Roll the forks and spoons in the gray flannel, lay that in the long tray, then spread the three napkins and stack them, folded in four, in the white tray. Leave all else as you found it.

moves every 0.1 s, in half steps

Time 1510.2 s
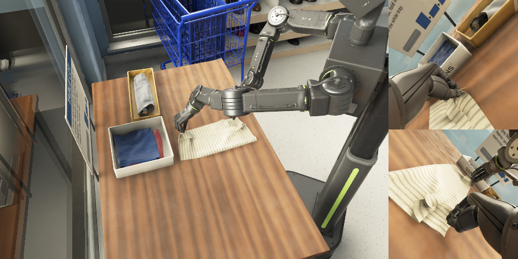C546 R539766521498600499411498455000t512535603i517539604m505537605r489538602l477540592e592675582 L479762501501600491597502525000t511469606i516460605m504458607r489462602l477460592e532678453

R503476501t503514494i499492496m499499497r500504500l500504500
R502478499
R502482499m499499498
R502488499
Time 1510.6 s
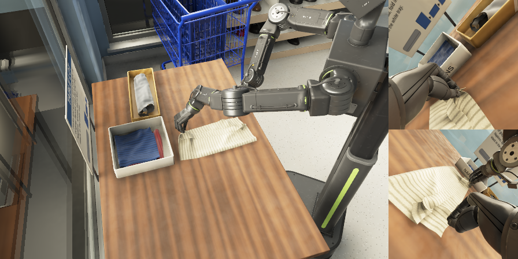C546 R539762521498600499411498455000t510534603i515539604m503539604r489542602l477543592e592673582 L479762501501600491597502525000t511469606i516460605m504458607r489462602l477460592e532678453

Rt504514494
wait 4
R502498499
R504496499500498500500t503508497i502497499m500503500r500504501l499504501
R503494497500494500500t503493501i502511502m499513502r500511501l498512501
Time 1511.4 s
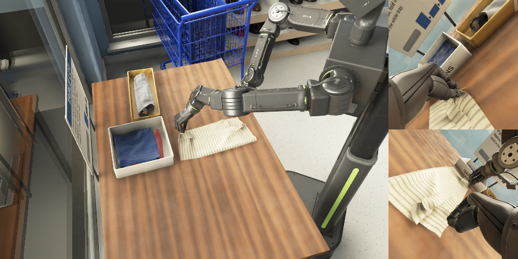C546 R539761521498600499411498455000t511535602i517540604m504541604r489545602l477546592e592672583 L479762501501600491597502525000t511469606i516460605m504458607r489462602l477460592e532678453

R505494496500490500500t502480502i501522502m499522502r499520501l499520501
R505492496500488500500t502478502i501526501m500522501r500516500l500519499
R505490496501488502500t500484501r501509499l501511499
R503488497501486502500m500508499r501507499l501507499
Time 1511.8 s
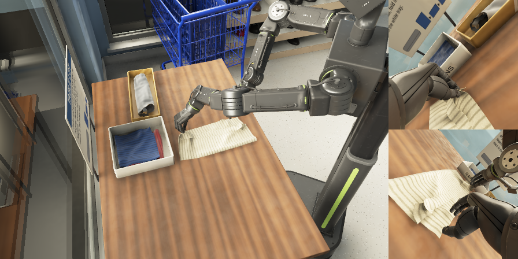C546 R540760520498600499414498449038t513514605i518565606m504564606r489562602l476566592e591670582 L479762501501600491597502525000t511469606i516460605m504458607r489462602l477460592e532678453

R504490494500486500500
R504490494500486500500
R504490494500486500500r500502500
R504490494500486500500
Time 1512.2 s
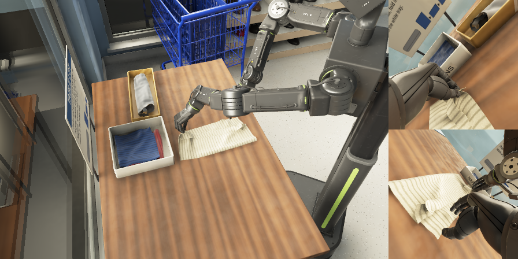C546 R540759519498600499419498442042t512512604i518566606m503567605r489567602l477569592e590667582 L479762501501600491597502525000t511469606i516460605m504458607r489462602l477460592e532678453

R505492496500488500500
R503492497500492500500
R502494499500494500500
hold
